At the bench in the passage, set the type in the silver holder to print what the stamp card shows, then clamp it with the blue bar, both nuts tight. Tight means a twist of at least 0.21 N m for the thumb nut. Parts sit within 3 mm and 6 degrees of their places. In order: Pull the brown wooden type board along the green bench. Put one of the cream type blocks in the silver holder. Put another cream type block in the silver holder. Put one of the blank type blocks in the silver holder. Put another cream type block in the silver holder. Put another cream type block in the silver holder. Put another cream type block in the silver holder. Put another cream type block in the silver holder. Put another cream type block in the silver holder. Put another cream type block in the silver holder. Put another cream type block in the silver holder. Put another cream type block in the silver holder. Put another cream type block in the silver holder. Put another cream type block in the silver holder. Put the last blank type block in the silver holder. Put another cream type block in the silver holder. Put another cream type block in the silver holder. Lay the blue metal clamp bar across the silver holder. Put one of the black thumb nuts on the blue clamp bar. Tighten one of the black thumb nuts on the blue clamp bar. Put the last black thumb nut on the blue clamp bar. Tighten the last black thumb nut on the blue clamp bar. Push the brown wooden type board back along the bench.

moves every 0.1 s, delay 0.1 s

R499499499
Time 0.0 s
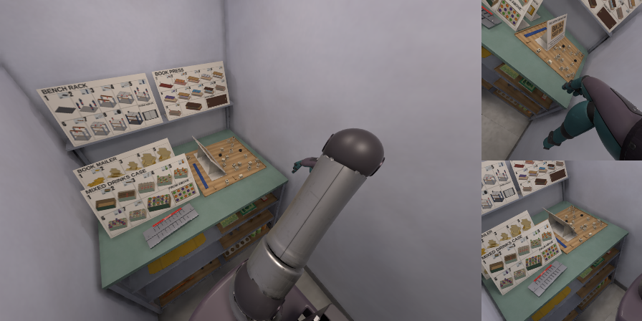C541 R575653394500600500436500577096t515488623i521606624m504606625r487607622l472604602e552552316 E461542

Rm500498500
R499499499i498500500m500481499r500489501l500498501
Ri496500500m500456485r500458494l502476507
Ri495500500m502445462r502437467l506446496
Rm502460456r503450448l507439468
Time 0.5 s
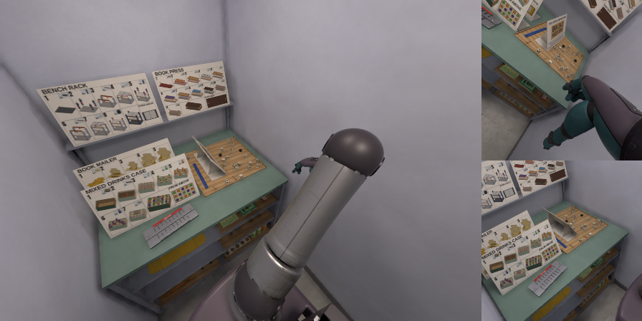C541 R575653394500600500436500577086t515488623i518605624m504572617r487576620l473589608e552552316 E461542

Ri498500500l505462455
Rl501489465
Rm500499494l500500486
Rt500501500i500499500m500500495r500501495l500501494
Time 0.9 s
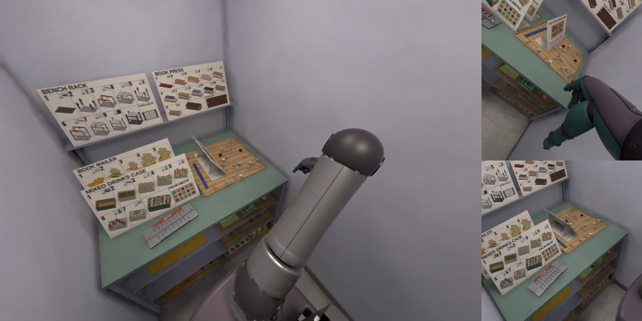C541 R575653394500600500436500577072t515488623i515605624m506543579r490540571l478538564e552552316 E461542

R496498498t500512501i500489501
R491497497t500514501i500488501
R480493494t500515501i500485501r500500499
R468489491t500513500i500486500
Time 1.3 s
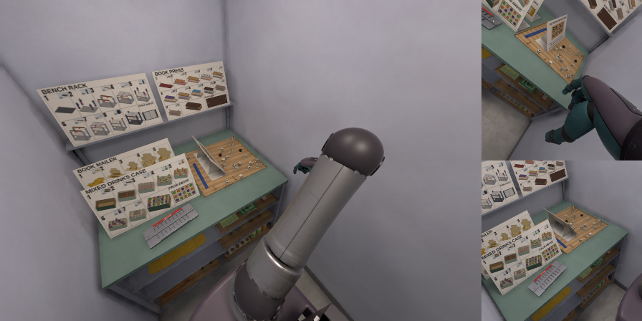C541 R573653393500600500436500577054t515500624i516594625m506544574r490541566l478539560e552552315 E461542

R453485488t500506500i500494500l500500499
R440482485t501518499i501483499m500500498r500500497l501501498
R432480483499501500500t500507500i500493500m501500500r500500499l501500500
R428480482t501518498i501482498m501500498r500500498l500500498
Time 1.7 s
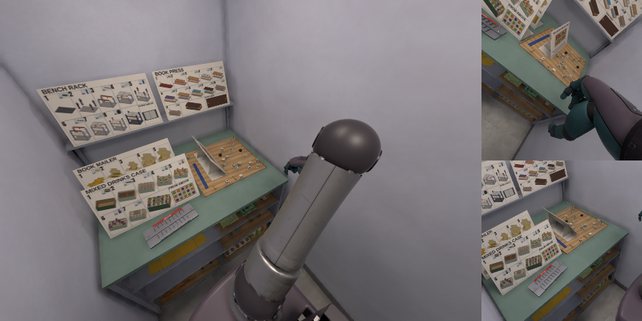C541 R556647389500600500436500577030t516515624i516577625m506544573r490541565l479539559e543544310 E461542

R427481483500500501500t499494500i499507500m500500501r500500502l500500501
R426483483500500502500
R425489485501500503500
R425497487501501503500
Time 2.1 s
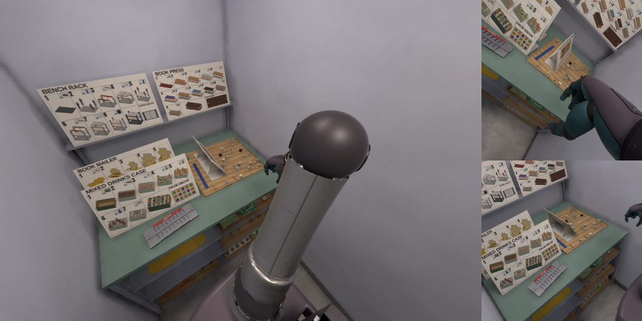C541 R531641384499600500437500578033t515514624i515580625m506544574r490540566l479539559e530536301 E461542

R426507488t500499500
R427516489
R428522489
R429526490500500499500
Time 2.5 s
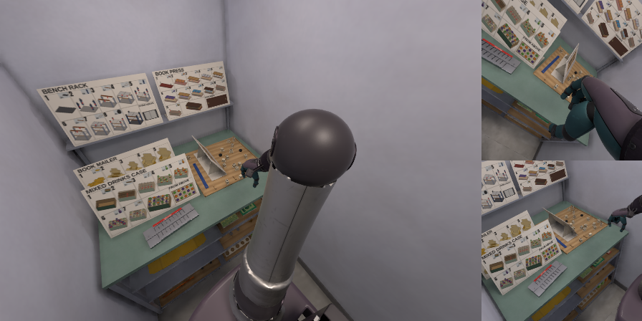C541 R505644380497600500437498578036t515512624i515582625m506544574r490540566l479539560e522533296 E461542

R434526490
R441525490500500498500
R451521491
R460517493500500499500
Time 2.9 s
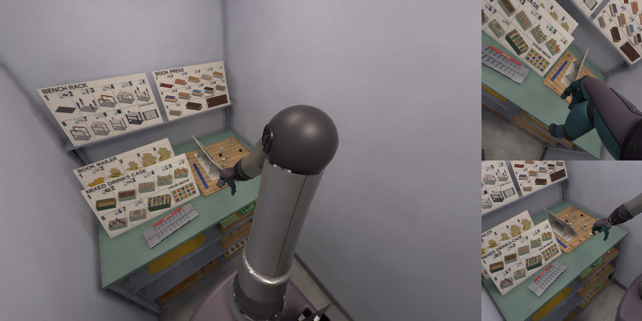C541 R482653376499600500437499578036t515512624i515582625m506544574r490540566l479539560e520534301 E461542

R471513495500500499500
R481509497
R490505498
hold
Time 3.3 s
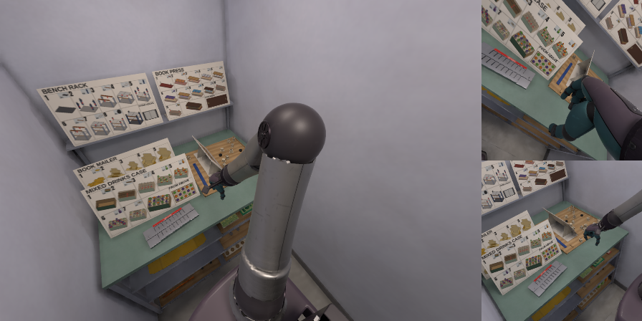C541 R472658374500600500437500578036t515512624i515582625m506544574r490540566l479539560e519537308 E461542

hold
hold
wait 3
R501499498
hold
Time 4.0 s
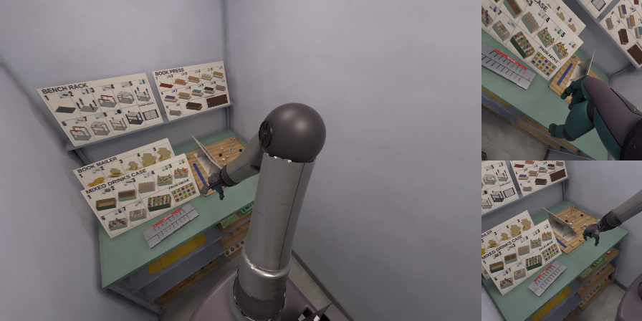C541 R471658374500600500438500578036t515512624i515582625m506544574r490540566l479539560e519537309 E461542

hold
hold
hold
B502498499
B508491498
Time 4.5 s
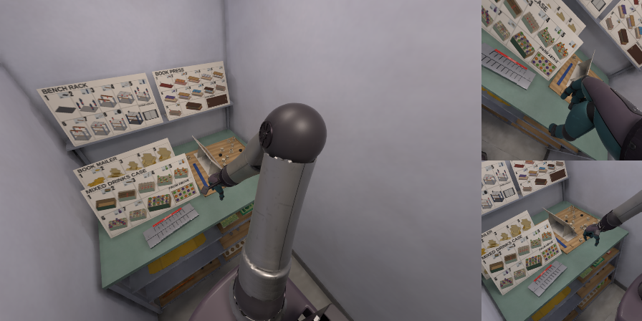C541 R472658374500600500437500578036t515512624i515582625m506544574r490540566l479539560e520537308 E461542

B516482496
B524473494
B531465492
B537458491
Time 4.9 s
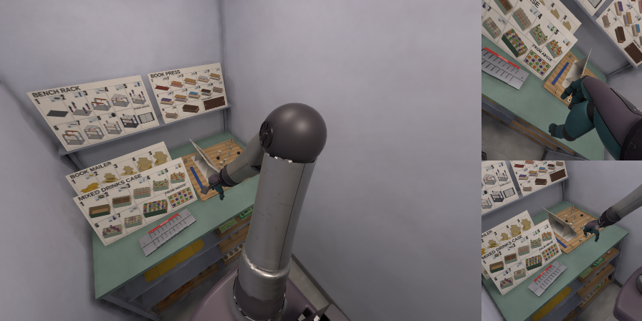C541 R472658375500600500437500578036t515512624i515582625m506544574r490540566l479539560e519537307 E461542

B541453490
R500500501 B544451490
B545450489
B544450489
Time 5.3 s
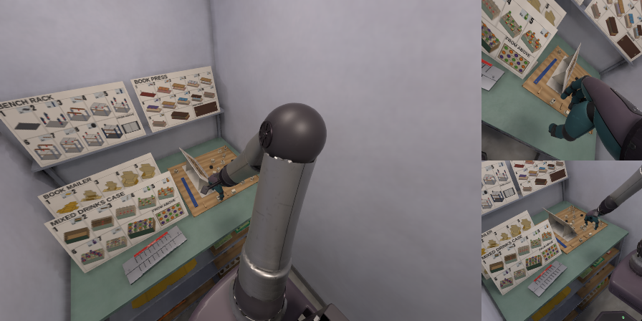C541 R471658374500600500438500578036t515512624i515582625m506544574r490540566l479539560e519537305 E461542

B542452489
B539456491
B534462492
B528468493
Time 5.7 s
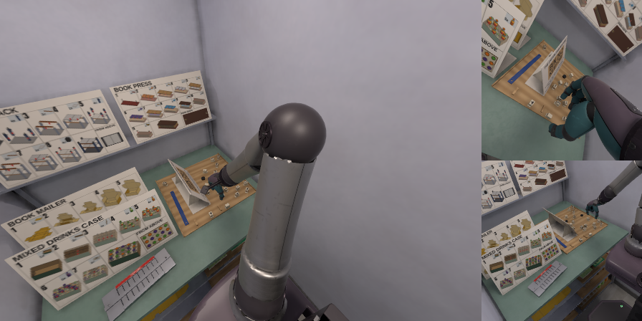C541 R471658374500600500437500578036t515512624i515582625m506544574r490540566l479539560e519537305 E461542

B521476494
B513486497
B505495499
hold
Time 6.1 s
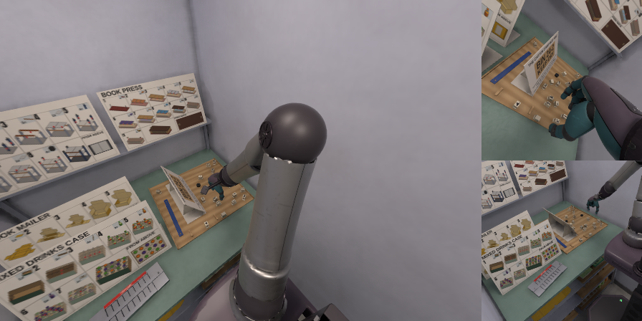C541 R471658373500600500437500578036t515512624i515582625m506544574r490540566l479539560e519537306 E461542

hold
hold
hold
hold
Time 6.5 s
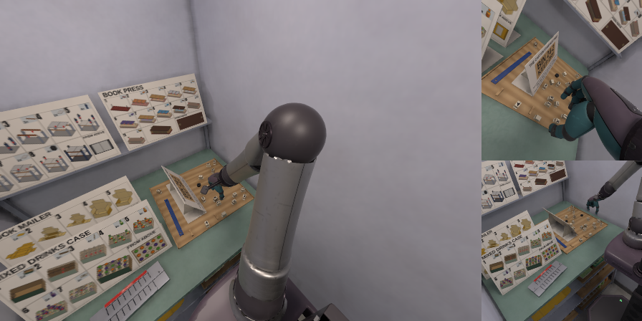C541 R471658374500600500437500578036t515512624i515582625m506544574r490540566l479539560e519537309 E461542

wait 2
R501500499
R501505499e500505500
R501513499e500513500
R500522499e503522502
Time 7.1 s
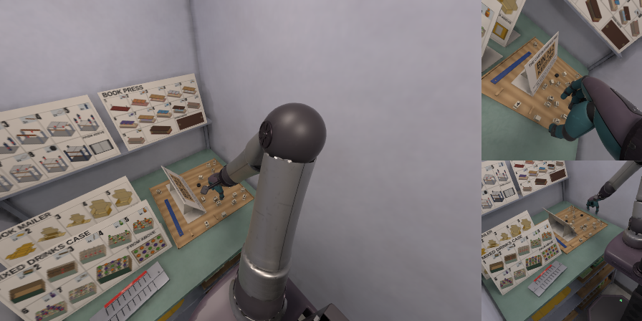C541 R471658374500600500437500578036t515512624i515582625m506544574r490540566l479539560e520537309 E461542

R500529499e509529507
R501530499e508529506
R501527500e504528503
R501525499e500526500
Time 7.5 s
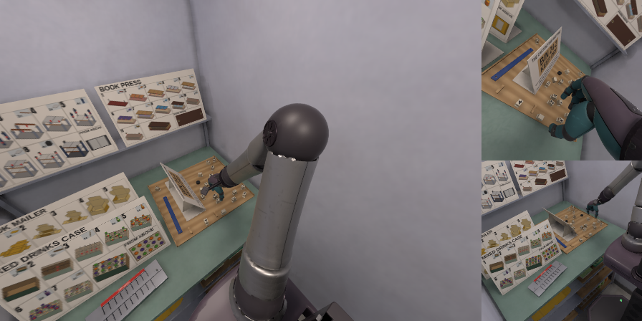C541 R471660374500600500437500578036t515512624i515582625m506544574r490540566l479539560e522538311 E461542

R500525499e501526500
R501522499e495523496
R501515499e490517491
hold
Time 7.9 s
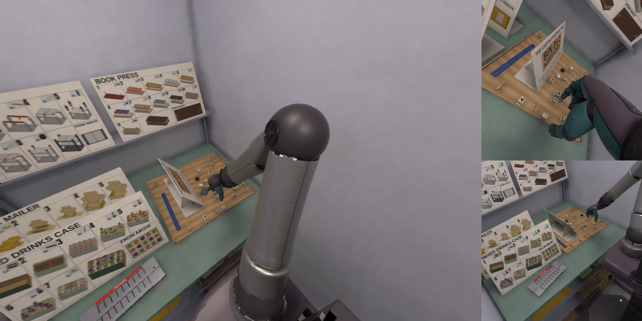C541 R471660374500600500438500578036t515512624i515582625m506544574r490540566l479539560e522538311 E461542

R500501499
hold
hold
hold
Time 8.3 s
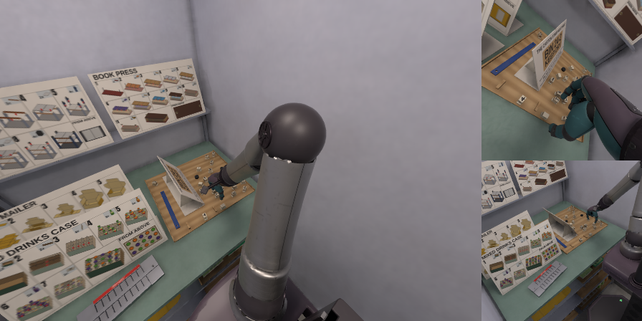C541 R472658374500600500438500578036t515512624i515582625m506544574r490540566l479539560e519537308 E461542

hold
E508503
E531512
E565524
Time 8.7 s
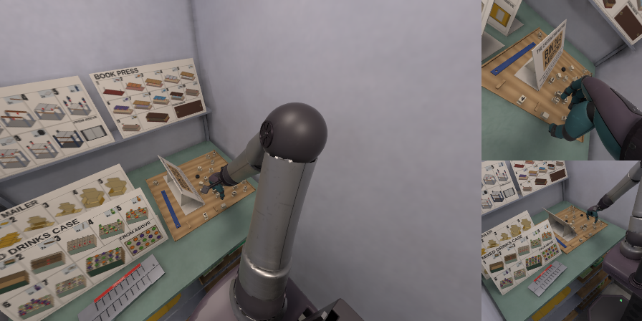C542 R474658375500600500439500579036t515512624i515582625m506544574r490540566l479539560e521537308 E462542

E597536
E618544
E621545
E606540
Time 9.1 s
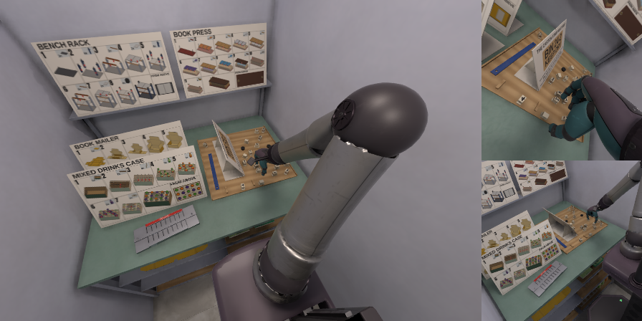C550 R531655376500600500473500596036t515512624i515582625m506544574r490540566l479539560e549534296 E484550

E575528
hold
hold
hold
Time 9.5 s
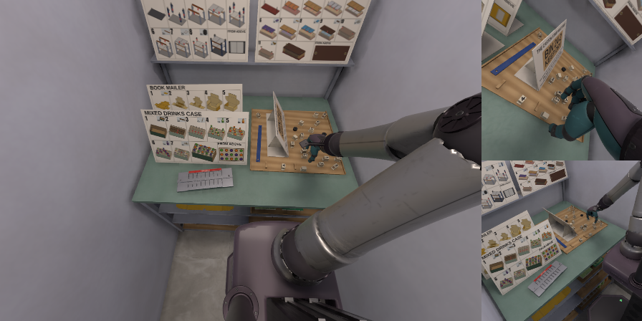C557 R574653361500600500504500600036t515512624i515582625m506544574r490540566l479539560e567532280 E502557

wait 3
R500500500
R502504502500500503500
R505511505499500506500
R510523510499500513500
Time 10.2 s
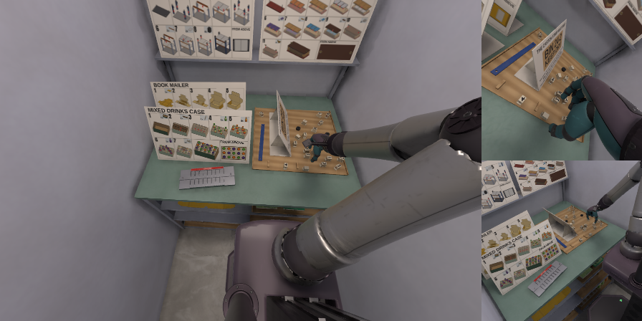C557 R575653360499600500506500600036t515512624i515582625m506544574r490540566l479539560e568532280 E503557

R513535515499500518500
R512550519500500525500
R507560521502501528500
R501562522503501525500
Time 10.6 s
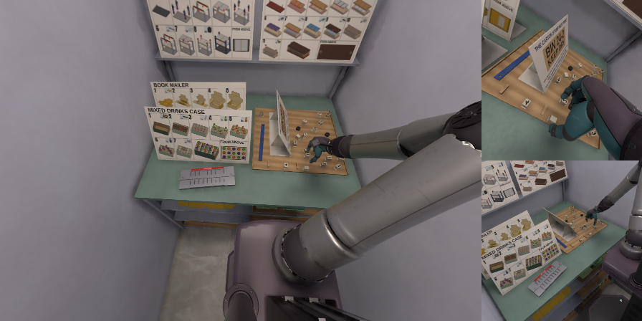C557 R578664365480598498505503600036t515512624i515582625m506544574r490540566l479539560e583542288 E503557

R497558521504501519500e558572518
R496548517503501511500
R496539513503501506500
R498527508
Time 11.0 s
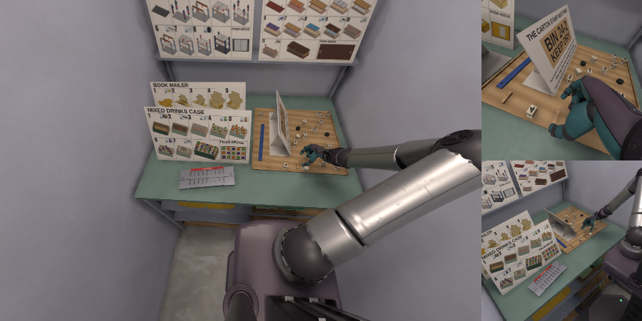C557 R577685373455589501505501600036t515512624i515582625m506544574r490540566l479539560e604566296 E503557

R499518503
hold
R499503500500500500500
hold
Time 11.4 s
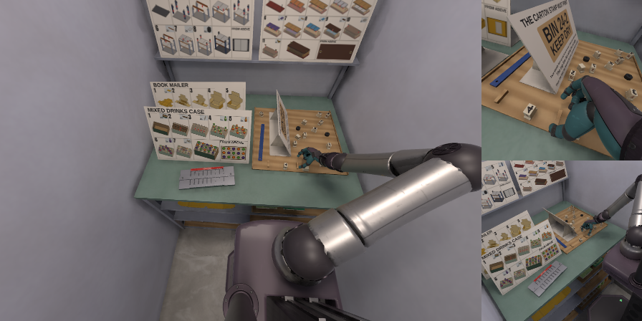C557 R576693375453588503506500600036t515512624i515582625m506544574r490540566l479539560e610576296 E503557

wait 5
R499499499
hold
hold
R500508498
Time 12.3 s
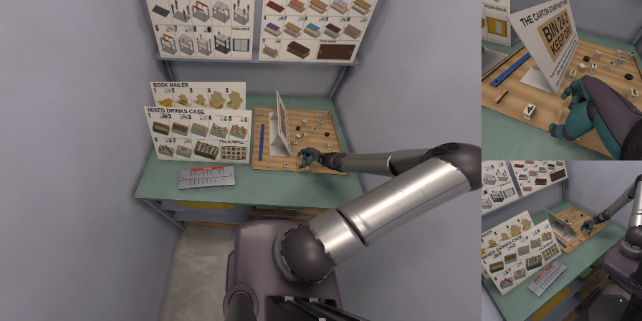C557 R576693375453588502506500600036t515512624i515582625m506544574r490540566l479539560e610576297 E503557

R502516498
R502523498
R502523499
R500519499
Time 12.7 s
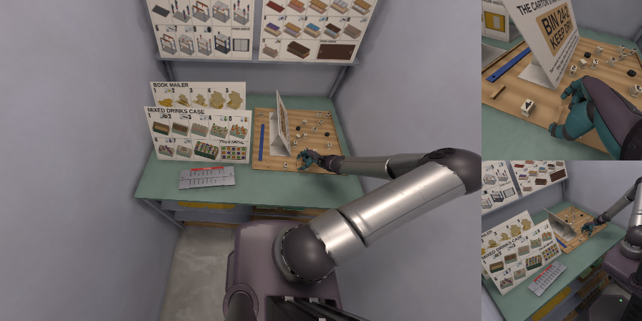C557 R577698375453588502505500600036t515512624i515582625m506544574r490540566l479539560e612581297 E503557

R500514499
R500507499500501500500
hold
hold
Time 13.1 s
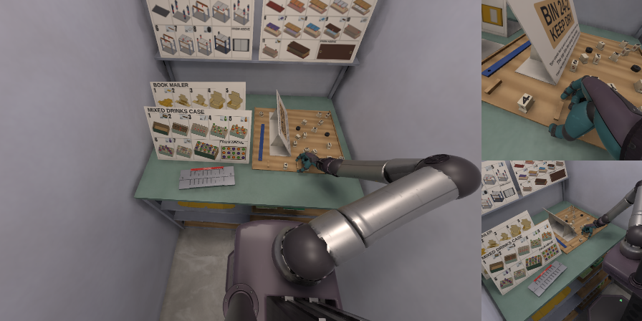C557 R577703375453588503506500600036t515512624i515582625m506544574r490540566l479539560e614587297 E503557

Rt501506500i500494500
Rt501512500i500488500
Rt500512500i500488500
Rt500505500i500497500r500500499
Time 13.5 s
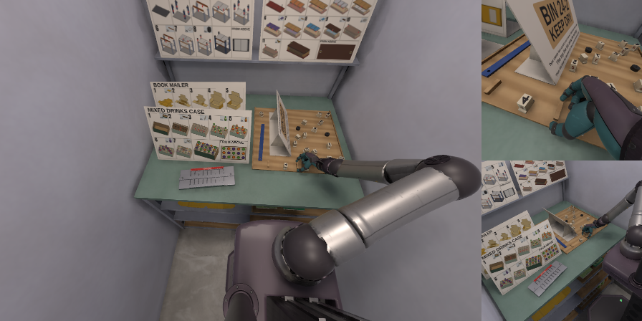C557 R577703375453588503506500600029t515516625i515575625m506544574r490540566l479539560e615587297 E503557

Rt501515497i501488497m500500498r500500497l500500498
Rt502525494i503478494m500500497
Rt502528492i503476493m500500497r500500497l501500497
Rt502528493m500500497r500500497
Rm500500497r500500497l501501498
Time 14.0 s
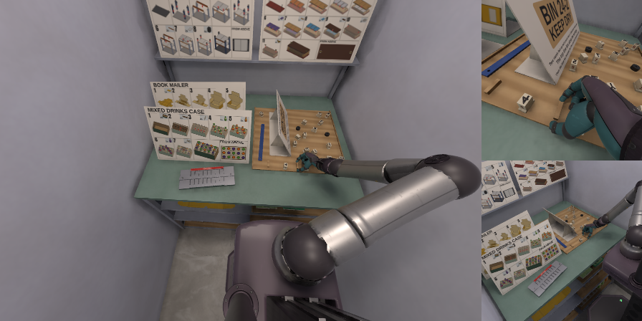C557 R577703375453588502506501600027t515517625i516573625m506544571r490540563l479539557e614586297 E503557

R499500498m500500497r500500497l500500498
R499500496m500500497r500500497l500500498
R498500492
R498500487m500500497r500501497l500501498
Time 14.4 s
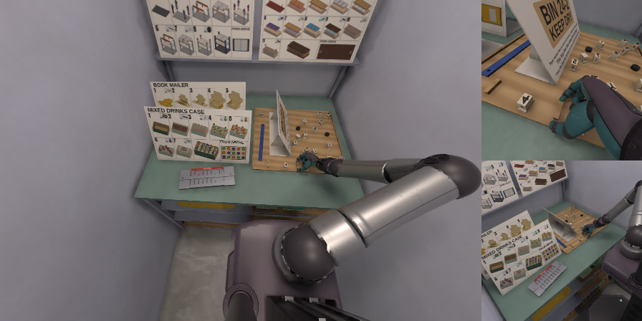C557 R577703375453588502506501600027t515517624i516573625m506544568r490540560l479540555e614586297 E503557

R498500481
R498500477t502525494m500500497l500501498
R498500473m500501498r499501499
R498500470
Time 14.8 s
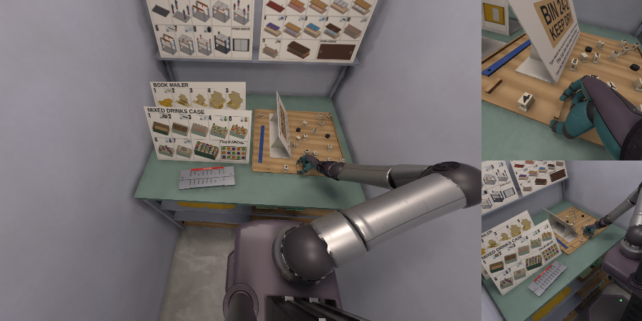C557 R577703370453588503506500600026t515519624i516575625m506544564r491541557l479541552e617587291 E503557

R498500467i503474493r499501499l500501499e510503469
R497500464e510503466
R497500461
R497500460
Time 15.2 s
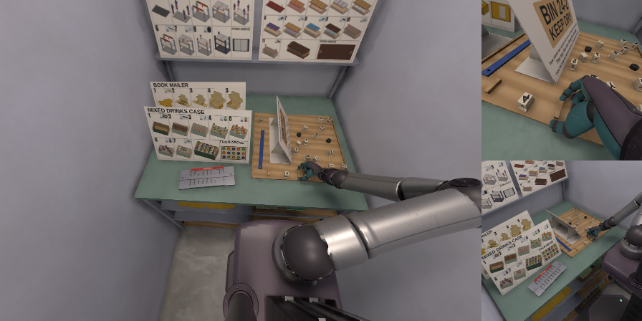C557 R576703360453588503506501600026t516519624i516575625m506545563r490542556l478542551e620588281 E503557

R497500459
R497500459
R497500459
R497500459
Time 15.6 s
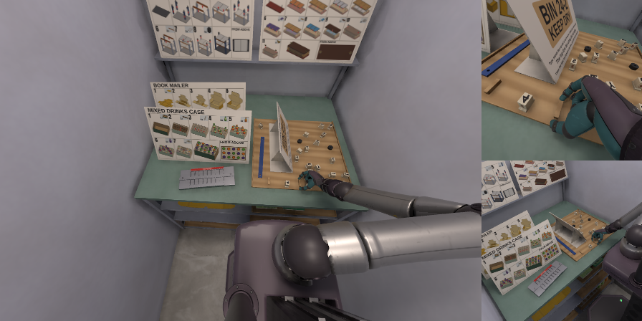C557 R576704346453588503506501600026t516519624i516575625m506545563r490542556l478542551e623590267 E503557

R497500460
R497500461
R497500464
R497500466e495494476
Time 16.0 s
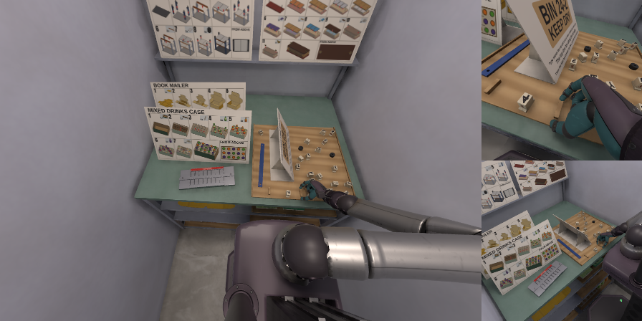C557 R575704333453588503506501600026t516519624i516575625m506545563r490542556l478542551e623590255 E503557

R498500470
R498500473
R499500478
R498500482
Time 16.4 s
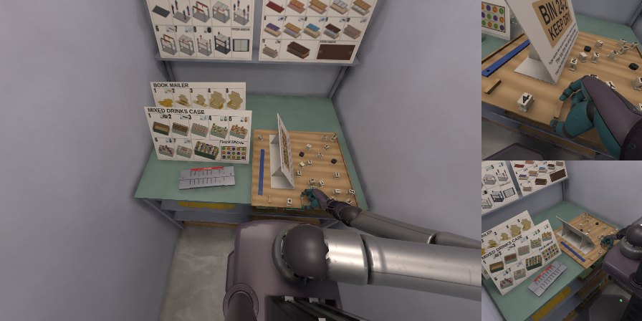C557 R575703323453588502506501600026t515519624i516575625m506545563r490542556l478542551e621587248 E503557

R498500487
R499500491
R499500494
hold
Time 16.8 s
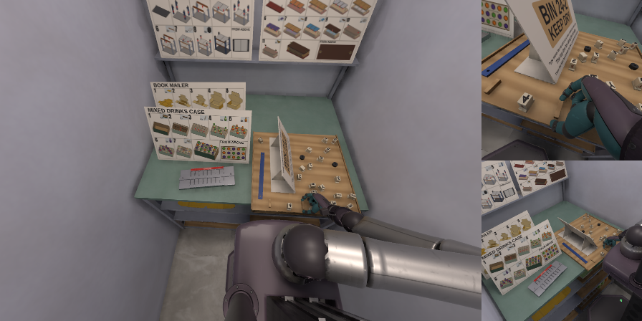C557 R575703318453588502506501600026t515519624i516575625m506545563r490542556l478542551e620586245 E503557

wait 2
Rt502519496i501480496r500501500
Rt500506499i500493499
Rt500499500i500501500r500499500
Rt500496500i500503500r500499500
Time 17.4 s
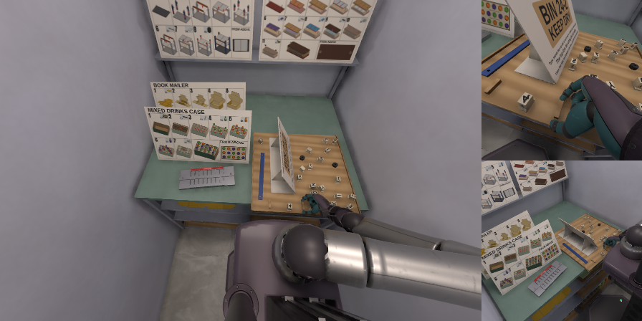C557 R575703318453588502506501600027t515519624i516576625m506545563r490543556l478542551e620586244 E503557

Rt500495500i500503500
hold
R499499500
R499494500
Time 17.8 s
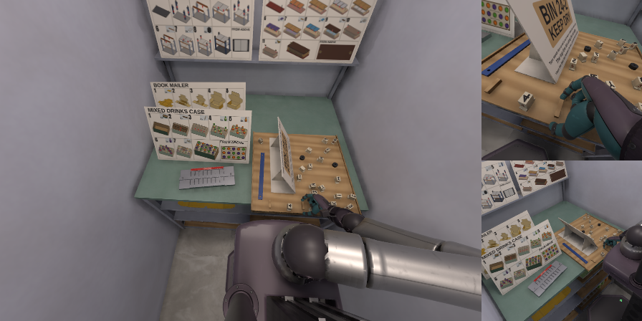C557 R575703318453588503506500600033t515514624i516580625m506545563r490542556l478542551e620586244 E503557

R500487500t500506500i499496500m500499511r500498510l501497509
R501475502500501499500
R504464506498503498500i499496500
R514455515495508496500i500498500
